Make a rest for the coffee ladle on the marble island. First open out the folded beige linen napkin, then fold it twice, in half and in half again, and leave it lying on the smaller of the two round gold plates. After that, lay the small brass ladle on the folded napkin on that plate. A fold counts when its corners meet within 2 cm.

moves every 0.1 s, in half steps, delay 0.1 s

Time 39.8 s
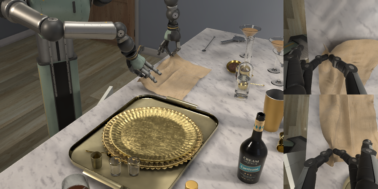C530 R501699641531588536588488454000t500496645i523588641m500513647r477578645e408622597 L543699712503600498586497449000t500503644i523422645m500487646r477422645e509575758

R457536526509500518500 L455538527504502505500
R465528520507500515500 L465528520502500503500
R480514510 L480514510
R491504505
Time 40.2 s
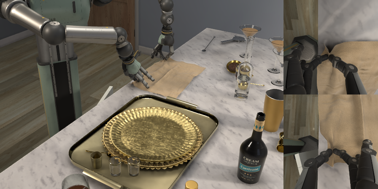C530 R494705645521589540588500453000t500496645i523588641m500513647r477578645e408626598 L536706716500600500586500449000t500503644i523422645m500487646r477422645e510576758

L497498502
hold
L497498500t500483489
Rt500502497i500504497m500490495r500506497 L497500500t500492494i500494497m500522489r500494497
R498500501t500488500m500502499r500517490 L497504500t500509499i500484491m500504497r500483491
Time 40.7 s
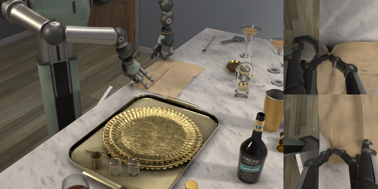C530 R494706645521589540588500453000t500496645i523589640m500513647r477579645e408626598 L536706716500600500586500449000t500503643i523421645m500487646r477421644e510576758

R498504501t500481500i500510492m500510500r500517490 L498506501t500520501i500484491m500490500r500480488
R496504501t500478501i500511492m500513501r500513491 L498506501t500523502i500483489m500486502r500484490
R496502501t500485501m500510501r500511491 Li500488491m500486502r500490492
R496502501t500492500i500506495m500504500r500508493 L496500501t500509501m500494501
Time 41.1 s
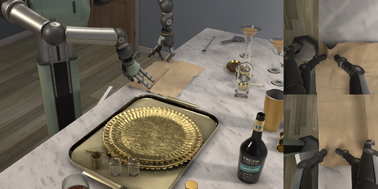C530 R494707645521589540588500453029t500476645i523596635m500523647r477597634e408627598 L536708716500600500586500449028t500523645i523401632m500477646r477400632e511577757

R494500502i500504497 L494498502t500503500i500497497r500497497
Rt500499500i500504497 Li500498498
R497494502 L497494502i500497497
R497490502i500504496 L497490502r500496496
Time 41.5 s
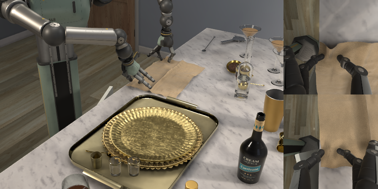C530 R494707646521589540588500453033t500474645i523599632m500524647r477602629e408627598 L536707716500600500586500449033t500526645i523400632m500475647r477400632e511577758

R497480500i500503497 L498480501
R499472498 L499472498
R499470498 L499468498
R497472500 L498472501
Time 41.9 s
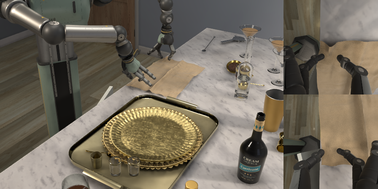C530 R494702646522589540588500453033t500473645i523602629m500524647r477602629e408625598 L536702716500600500586499449033t500526645i523400631m500475647r477400631e508574758

R497482500 L498482501
hold
R498498501
hold
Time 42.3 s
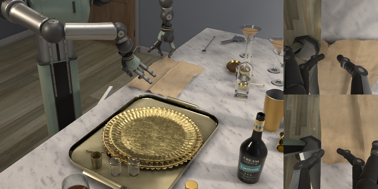C530 R494700645521589540588500453033t500473645i523602629m500524647r477602629e408624598 L536700716500600500586500449033t500526645i523400631m500475647r477400631e507573758

R498500501 L496500501
R498510501498500501500 L492510499
R497522502500500503500 L488522497501500502500
R498530501500500503500 L489530496
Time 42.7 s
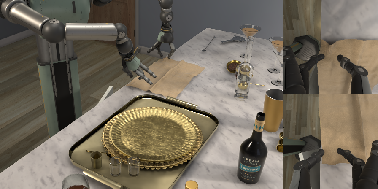C530 R494702646520590540588501453033t500473645i523602629m500524647r477602629e409625599 L535703716500600500586500449033t500526645i523400631m500475647r477400631e509574758

R500532500497500502500 L489532496
R498528501 L490526497501500502500
R497518502498500501500 L493518501
R495510504 L496510501
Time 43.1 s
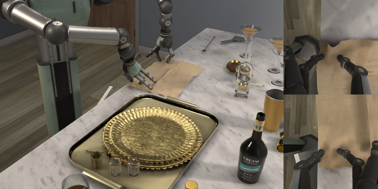C530 R495708645519590538588501453032t500473645i523602629m500524646r477602629e410627601 L534708715499600501586501449033t500526645i523400631m500476646r477400631e512578757

L496508501
R497506502m500500501 L496504501
Lt500498500i500498498m500503500r500498498
Lt500495499i500501500m500508498r500501500
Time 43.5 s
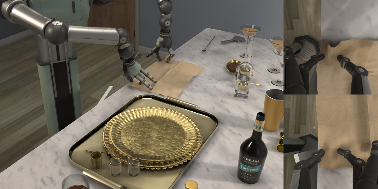C530 R495708645519590538588501453032t500474645i523602629m500524646r477602629e410627602 L534708715499600501586501449032t500526644i523400632m500476646r477400631e512578757

R496504501 Lt500494499i500504504m500509498r500504504
Li500506504r500506504
Li500504503m500502500r500504503
Lt500497500i500503502m500499501r500503502
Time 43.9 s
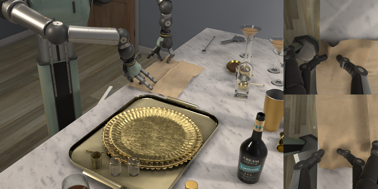C530 R495708645519590538588501453032t500474645i523602629m500524646r477602629e410627601 L534709715500600500586501449022t500524644i523407637m500484644r477407637e512578757

Rm500501502 Li500503502m500497501r500503502
Rt500501500 Lt500499500i500500499m500497501r500500499
Rm500502502 L494502502500500500500i500498498m500497501r500498498
L494502502499500498500i500495497r500495497
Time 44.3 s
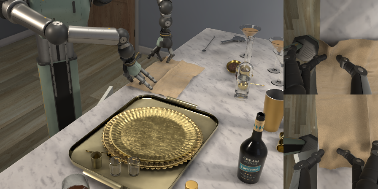C530 R495708645520590538588501453031t500474645i523602629m500523647r477602629e410627601 L534709715500600500586500449024t500524644i523408637m500482645r477408637e512578757

Li500495497m500498501r500495497
R494504502 L495504504i500496497m500497501r500496497
Rm500503501 Li500496497r500496497
Lt500500501
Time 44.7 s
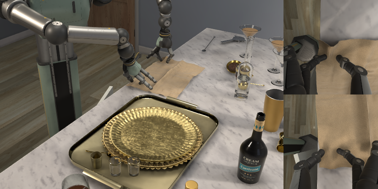C530 R495708645520590538588501453032t500474645i523602629m500524647r477602629e410627601 L534709715501600500586499449023t500524644i523404635m500482645r477404635e512578757

Li500495496r500495496
hold
hold
L495504504500500500500
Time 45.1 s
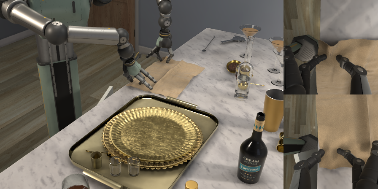C530 R495708645520590538588501453032t500474645i523602629m500524647r477602629e410627601 L534709715501600499586499449024t500523645i523399631m500482645r477399631e511578757

R496504501499500498500 L495502504499500498500i500499499r500499499
L497502502499500498500
Rm500503501
Rt500499500
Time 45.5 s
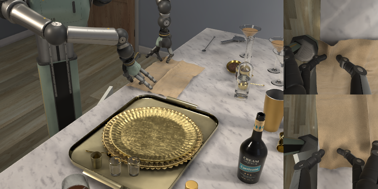C530 R495708645520590538588500453032t500475645i523602629m500524647r477602629e410627601 L534709715502600499586498449024t500524645i523400632m500482645r477398630e511577757

hold
Lr500501500
hold
Rm500501501 Lt500499500m500498501
R497504502t500504500m500496500 Lt500493498i500499499m500506499r500501501
Rm500495500 L497504502t500486495i500502501m500517494r500502502
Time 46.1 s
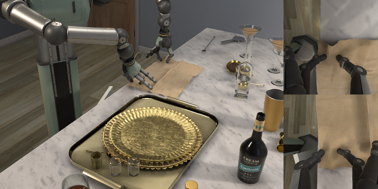C530 R495708645521590538588499453032t500475645i523602629m500524647r477602629e410627601 L534709715502600499586498449022t500523645i523400632m500482645r477400631e511578757

Rt500505500 Lt500479491i500504503m500528487r500504503
Rt500505500m500495500 Lt500480492i500506504m500525488r500506505
R496504501t500505500m500495500 Lt500484494i500504503m500517492r500506505
Rt500505500m500495500 L496500501i500502502r500507505
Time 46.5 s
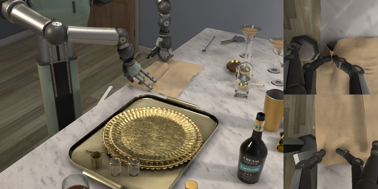C530 R495708646520590538588500453025t500478645i523602629m500521647r477602629e410627601 L534709715502600499586498449000t500513642i523410639m500495641r477405635e511578757

Rt500505500m500494500 Lm500518491r500507504
Rt500506500m500495500 Lt500484493m500519490r500507504
Rm500494500 L498504501i500501500m500520490r500507504
Rt500506500m500494500 Lt500483493i500502501r500506503
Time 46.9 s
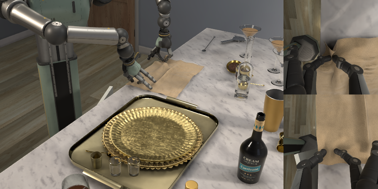C530 R494708646520590538589500453016t500480646i523602629m500514647r477602629e410627601 L534709715502600498586497449000t500512642i523411640m500495641r477413640e511578757

Rt500507499m500494500 Li500503502r500506503
Rt500507499m500494500 Li500505503r500505503
Rt500507499m500494500 L498504501t500483492i500504502m500521489
Rt500507499m500494499 Li500502501r500504502
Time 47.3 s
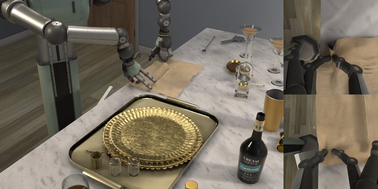C530 R495708646520590538589501453007t500484646i523602629m500508647r477602629e410627601 L534709715502600498586497449000t500512643i523416643m500495642r477420644e511578757

R499504498t500507499m500494499 L498502501i500502501
R499504498t500507499m500494499 Lt500483492i500503501
Rt500507499m500494499 Li500502501
Rt500507499 Li500502501
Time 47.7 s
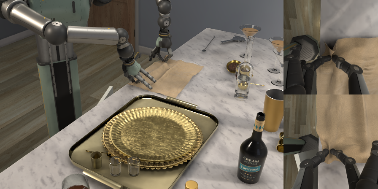C530 R495707646520590538589500453001t500487646i523602629m500505648r477602629e410627601 L534709715502600499586497449000t500512643i523419644m500495642r477422645e511578757

Rt500507499m500495499 Li500503501
Rt500505498m500494497 Li500502501m500522488
R499504498t500514494i500497503m500481490r500498502 Li500502501
Rt500521489i500494505m500470481r500495504 Li500502501
Rt500525487i500494505m500465476r500494505
Ri500494505r500494505 Li500501500
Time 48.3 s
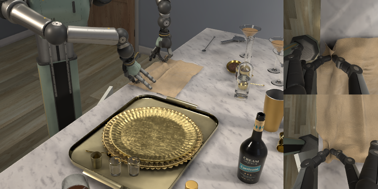C530 R495708646520590538588500453000t500487646i523598633m500505648r477598632e410627601 L534709715502600499586498449000t500512643i523422645m500495642r477422645e511578757

Ri500494505r500494505
Ri500493505r500493505
Ri500494504r500493504
Ri500496503r500493504
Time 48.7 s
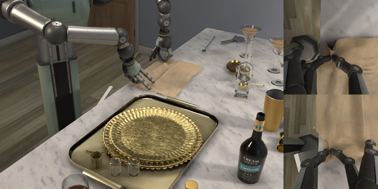C530 R495707646520590538588500453000t500487646i523590639m500505648r477590638e410627601 L534709715502600499586498449000t500512643i523422645m500495642r477422645e511578757

Ri500495503r500493504
Ri500496502r500493504
R490500503i500499501r500493504 L491498505501500502500
R479490512499500498500i500498501r500493504 L480490513504500505500
R462482523497500500500r500493504 L465480523506500508500t500482491
